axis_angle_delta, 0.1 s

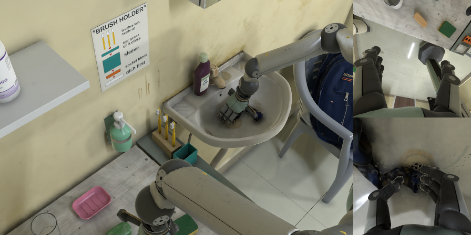R 617 -345 -10, 23 -11 -97, 25 97 -5, 37, tips 0 -28 145, 23 26 146, 0 26 146, -23 25 147. L 460 446 338, 0 0 -100, 0 -100 0, 126, tips 0 76 145, 23 -74 147, 0 -74 147, -23 -74 147. Base. Camera 233 755 1259, 34 -57 -75, -85 -53 1

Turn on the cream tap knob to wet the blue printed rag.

right position: 0.2 -0.1 -0.6; thumb: 0.0 0.0 0.0; index: 0.0 0.1 0.0; middle: 0.0 0.0 0.0; ring: 0.0 0.0 0.0
left position: 0.0 0.0 0.0
base: 0.0 0.0 0.0
